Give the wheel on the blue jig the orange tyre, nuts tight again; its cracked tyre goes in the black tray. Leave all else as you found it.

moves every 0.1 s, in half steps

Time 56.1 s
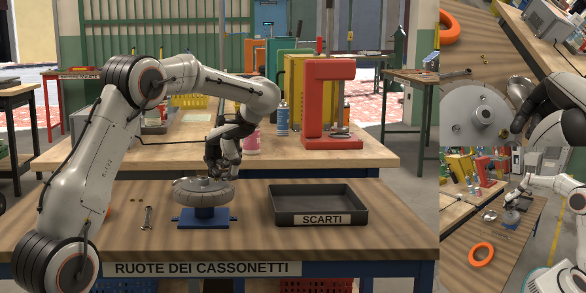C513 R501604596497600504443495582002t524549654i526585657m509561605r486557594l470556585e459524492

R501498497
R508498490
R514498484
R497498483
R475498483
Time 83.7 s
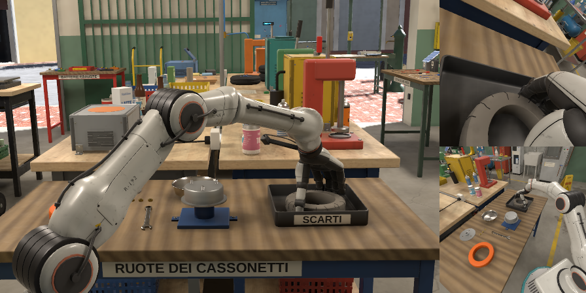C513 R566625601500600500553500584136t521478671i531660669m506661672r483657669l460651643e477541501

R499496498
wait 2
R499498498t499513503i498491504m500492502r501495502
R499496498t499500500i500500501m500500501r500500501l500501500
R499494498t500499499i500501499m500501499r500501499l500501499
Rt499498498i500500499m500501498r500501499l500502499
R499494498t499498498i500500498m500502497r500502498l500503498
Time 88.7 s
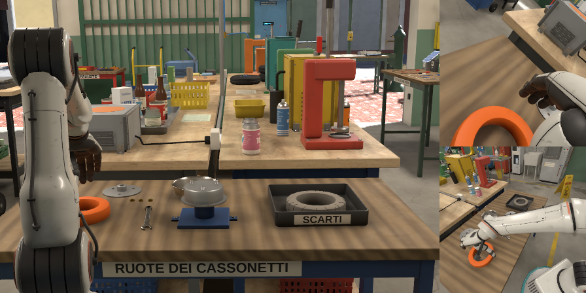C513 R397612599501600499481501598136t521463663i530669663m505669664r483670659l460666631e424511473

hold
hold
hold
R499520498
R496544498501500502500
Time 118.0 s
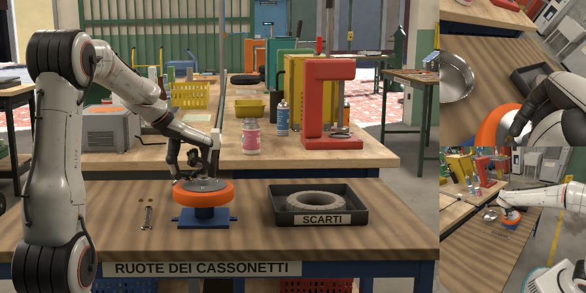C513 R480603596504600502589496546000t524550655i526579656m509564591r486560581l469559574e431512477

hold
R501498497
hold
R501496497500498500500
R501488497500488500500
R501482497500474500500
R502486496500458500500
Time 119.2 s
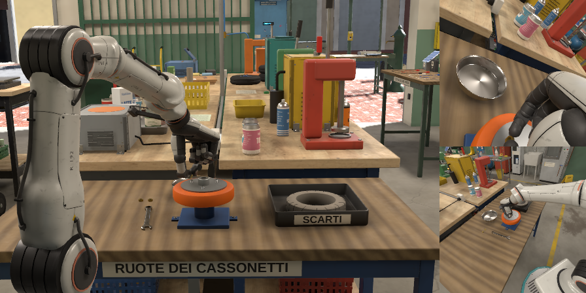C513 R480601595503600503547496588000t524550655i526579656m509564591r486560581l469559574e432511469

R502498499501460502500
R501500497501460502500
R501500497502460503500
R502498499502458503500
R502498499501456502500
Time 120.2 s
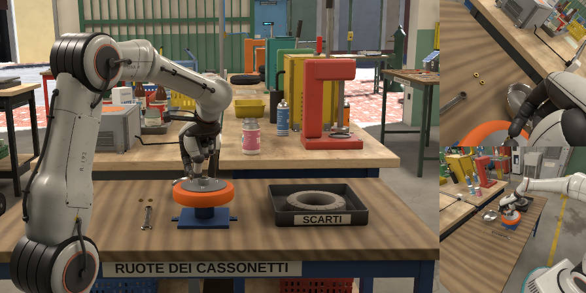C513 R480601595500600504468496595000t525552655i527579658m509564591r486560581l469559574e441513478

R501500497499480503500
R501500497499490503500
hold
R499500498500500500500
Rt500503499m500499502r500500501l501500501
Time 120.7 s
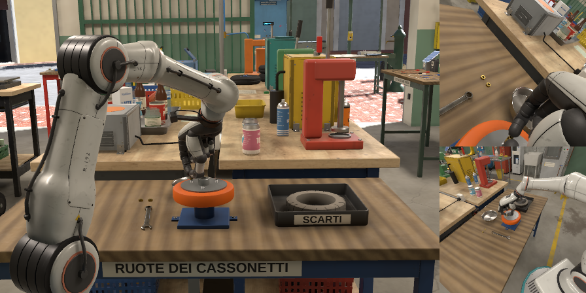C513 R480601596499600504462496592000t525551654i526579657m509564591r486560581l469559574e443515480

Rm500499503r500499503l501499503
R498502497m500499504
R497506495r500500503
R497508495l501500501
R498510497m500500501r500500501
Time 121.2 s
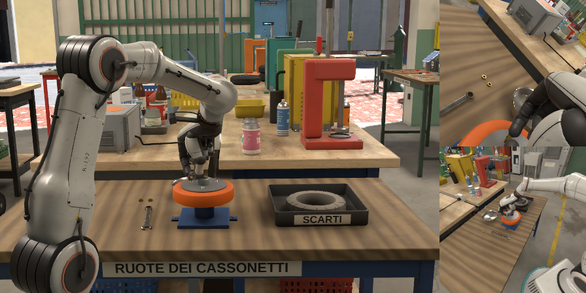C513 R480603595499600504462496592000t524552655i526578657m509562595r486559585l470558577e443514480

R499510498t501503499m500500501
R499506498
R501504497500522500500
R501502497500548500500
R500500496500558500500
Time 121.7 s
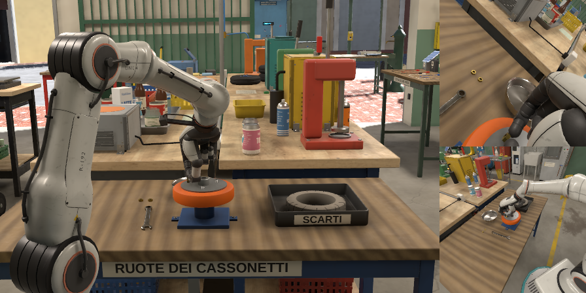C513 R480604595499600504478496597000t525552654i526578657m509562596r486559585l470558577e440513477

R498500497502554499500t500503499m500501499r500500499
R499500498502548499500i501496498m500501498r500500498l500500499
R499500498501544497500t500504499m500501497r500501498l500500498
R499500498499542498500r500501497l500501498
R498498497499540498500i500497499m500500498
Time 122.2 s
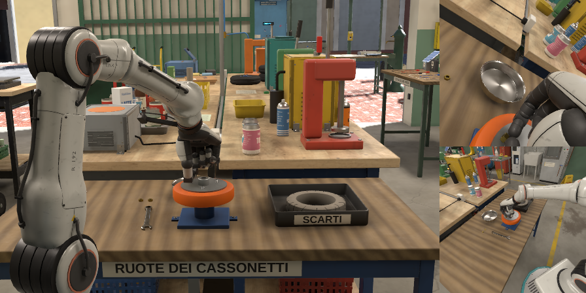C513 R480604595500600503526497596000t524554654i527577656m509563593r486560583l469558575e434511470

R498496497501538497500i500496499
R498496497501538497500l501500499
R499496498500540500500i501496498
R499498498500542500500
R499498498499542498500t501502499
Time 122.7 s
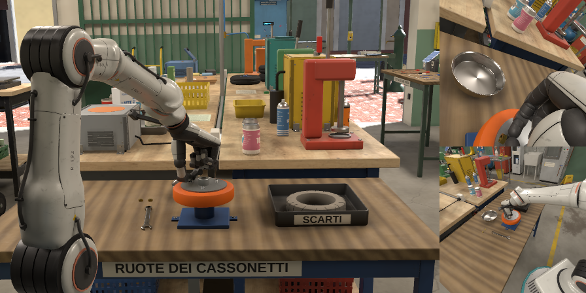C513 R480604595501600503557496582000t524554654i526577657m509563592r486560582l470558574e432511469

R499496498499544498500t501503499i501495498
R499496498499556498500
R501496497501564497500
R499496498501548497500
hold
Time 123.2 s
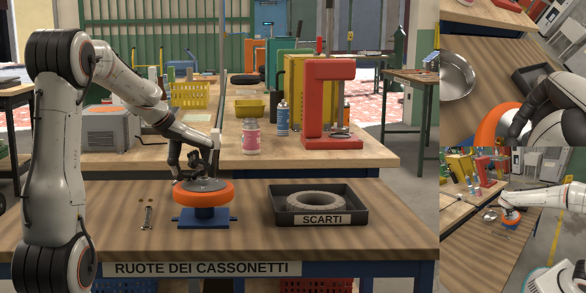C513 R480604595503600503588496548000t524554654i527576657m509563592r486560582l470558574e431512475

hold
R499496498i500496498
R499494498t501502499i500497498m500500501r499500501l500500501
Rm500500503r499499502l500499502
R501496497r500499503l500499503
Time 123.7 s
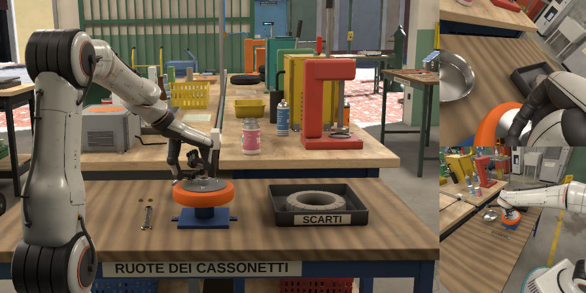C513 R480603595504600502588495547000t525556654i527575656m509563593r486560583l469558575e431512476

Rt500501500m500500503l501499502
Ri501498499r500500501
hold
R499498494t500499500i500501500m500500502r500500502l501500502
R499498491500496500500t500496500i499506500m500498505r500500504l501499505
R502498492500474500500t499493501i498510501m500498506r500500505l500499506
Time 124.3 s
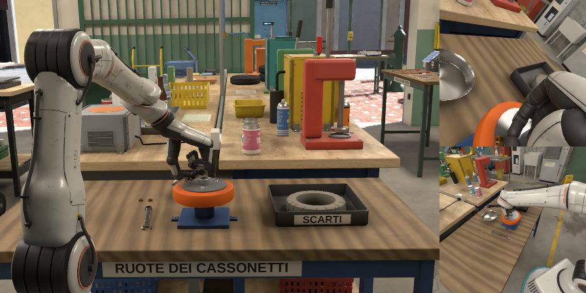C513 R480603594504600502588495548000t525555654i527576656m509562597r486559587l470557579e431512475

R505500492498448501500m499498506r500500505l500499506
R507500493500442500500m499500503l500500503
R511498495503452501500t500499500m500501503r500499502l501500502
R511498495503458501500m500501502r500499502
R513498494503462501500m500501502
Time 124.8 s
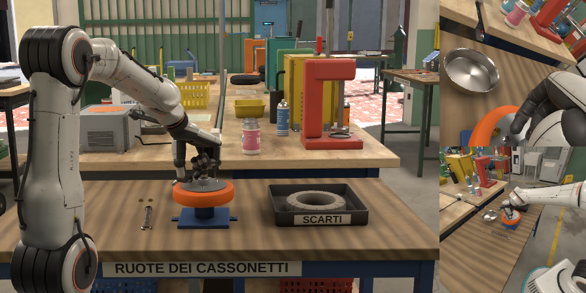C513 R481604593503600502561496579003t524549655i525585657m509561604r486558592l470556584e431510468

R513498494503464501500i500500499r500499502
R517498504501476502500r500499501
R518496514
R500498514
R476498508
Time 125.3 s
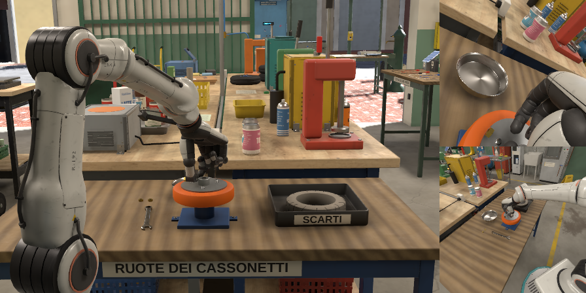C513 R485604595502600503543496590003t524549655i525585656m509561605r486557594l470556585e434511470

R463500509
R464498513502500499500
R472500496
R477500472
R499498468
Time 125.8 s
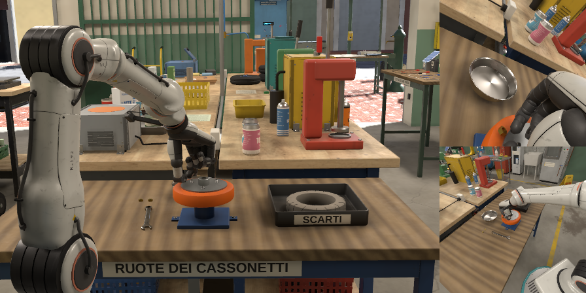C513 R476604595503600504543495590003t524549654i525585656m509561605r486557594l470556585e431510468

R522498479
R537500484
R537500484
R531500500
R523498526
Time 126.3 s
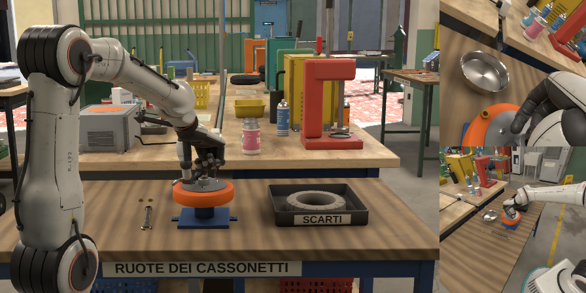C513 R483604591502600504543496590003t524549654i525585656m509561605r486557594l470556585e432510467

R502498529
R476498515
R463498509
R462498514
R470500498
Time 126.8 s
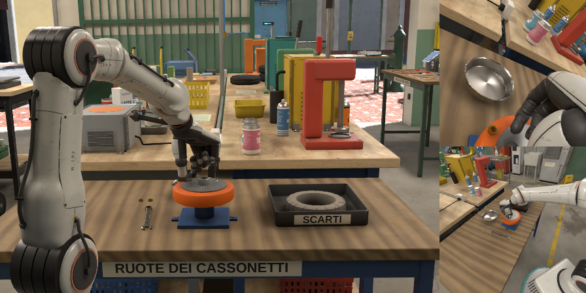C513 R479604597502600504543496590003t524549655i525585656m509561605r486557594l470556585e433511470

R477502472
R500498467
R524498478
R537498484
R536500482
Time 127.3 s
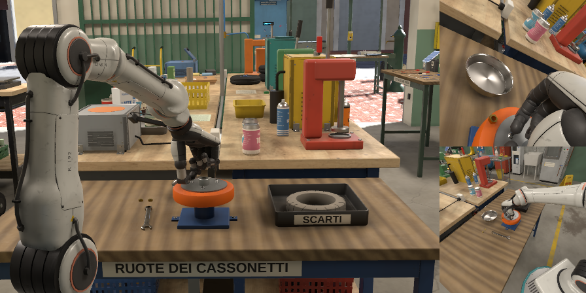C513 R480604592502600504543495590003t524549654i526584656m509561605r486557594l470556585e431510466

R531500500
R523498526
R502498529
R476500518
R464498511
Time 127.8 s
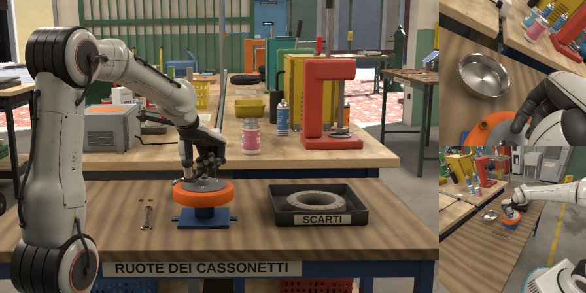C513 R484604596502600503543496590003t524548655i525585656m509561605r486557594l470556585e433511470

R464498513
R472498496t501501500
R477500472
R500498467
R525498480
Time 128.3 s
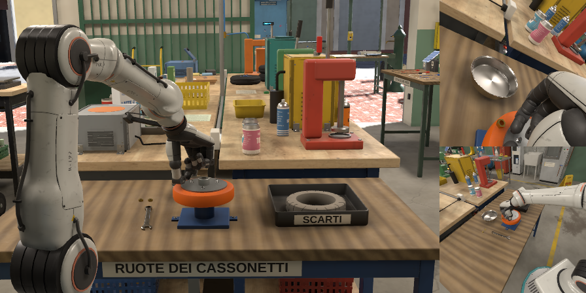C513 R476604593503600504543495590003t524549655i525585656m509561605r486557594l470556585e431510466

R537500484
R536502482
R531502500
R523500526i500500501
R502496529
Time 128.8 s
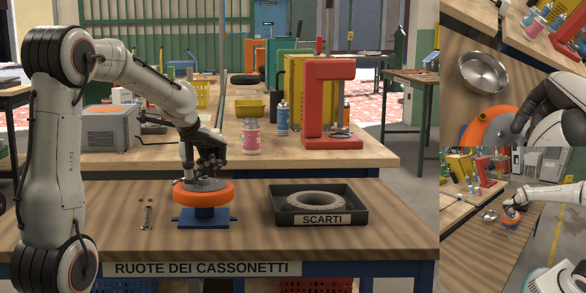C513 R484605593502600504543496590003t525549655i525585656m509561605r486557594l470556585e433511469

R476498515
R463498509
R462498514
R470500498
R477500472
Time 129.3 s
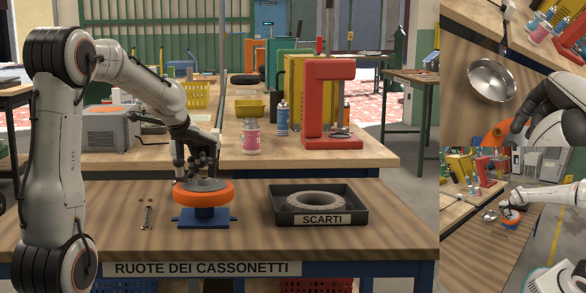C513 R477605597502600504543496590003t524549655i526585657m509562605r486557594l470556585e432511470

R500498467
R524498478
R537500484
R542500481i499500500
R547498492
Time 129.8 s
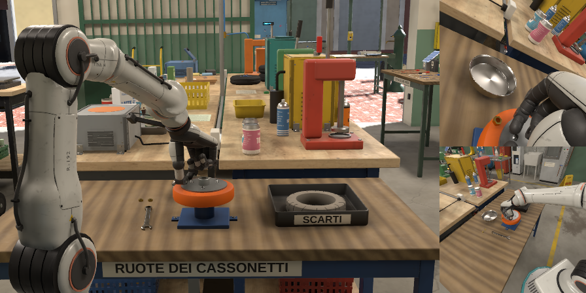C513 R478605593502600504542496591002t525549655i527583656m509562605r486557594l470556585e431510467

R552498512
R537496515i498504502
R489498512
R463498512i500501500
R462498515
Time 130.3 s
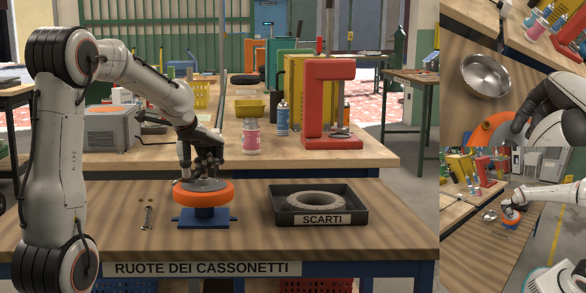C513 R483605596502600504543496590003t525549655i525585657m509562605r486557594l470556585e433511470

R470500498i500499500
R477500474
R500500467
R524498478
R537498484
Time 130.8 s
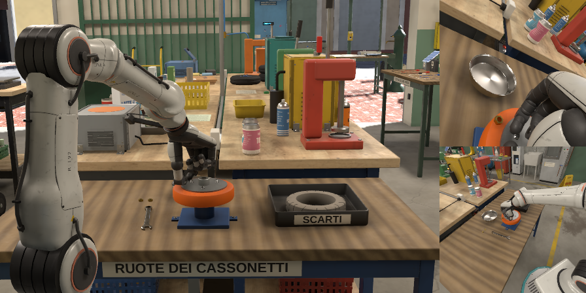C513 R477605593502600504543495590002t525549655i526584657m509562605r486557594l470556585e431510466

R542498481i499501500
R550498493
R553496514
R538494516i497505502
R501496509i498503501
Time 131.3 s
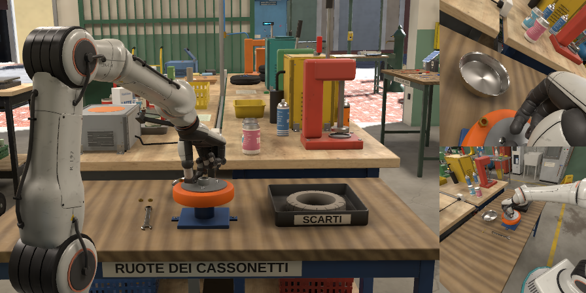C513 R485605595503600503542496590003t525549655i525584657m509562605r486557594l470556585e433511470

R465500512
R460498516i500499500
R470500498
R478502473
R500498467
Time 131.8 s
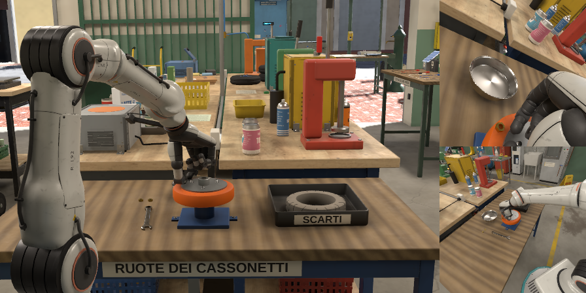C513 R476605595503600504543496590003t525549655i525585657m509562605r486557594l470556585e431510468

R525496480
R537498484
R543500478
R542498483i499502501
R538498493
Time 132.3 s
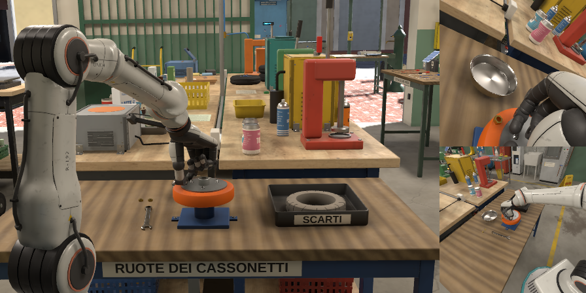C513 R478605593502600504541496591002t525549655i527583656m509562605r486557594l470556585e431510467

R535498495i497503501
hold
Ri496506503
hold
Rt500499500i496507504
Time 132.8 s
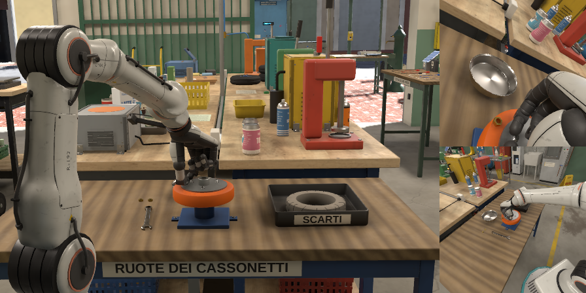C513 R478605594502600503541496591001t525549655i527581655m509562605r486557594l470556585e432510468

R526496489i496508504
R506498494
R478490507i499500500
R486478504
R510478496i500497498
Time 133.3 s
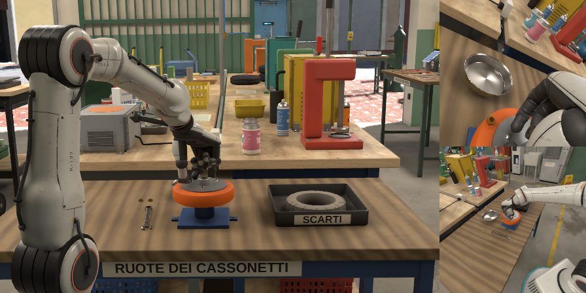C513 R480603593502600504543496590005t525548655i525588658m509562605r486557594l470556585e432510467

R527490490i501497498
R525506491
R510516496
R501514497
hold
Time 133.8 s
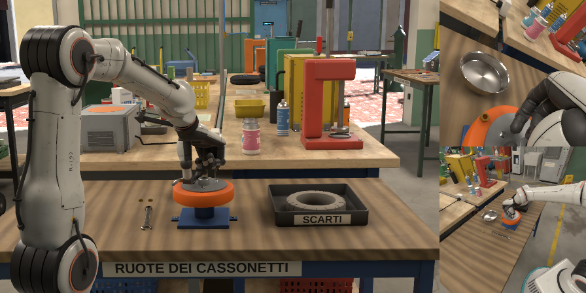C513 R483605592502600504543496590004t525548655i526585657m509562605r486557594l470556585e432510468

hold
hold
R499482498
R499470498
R500476500
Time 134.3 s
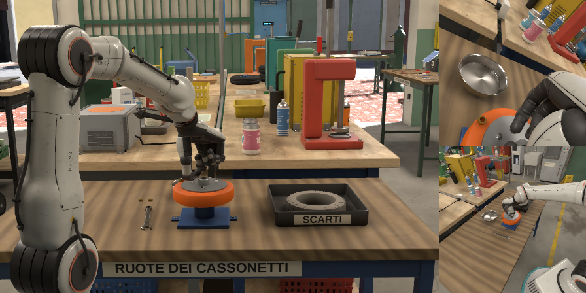C513 R483601592502600504543495590004t525548655i526585657m509562605r486557594l470556585e432510467

hold
R500510500
R501518497
R501516497
R501504497
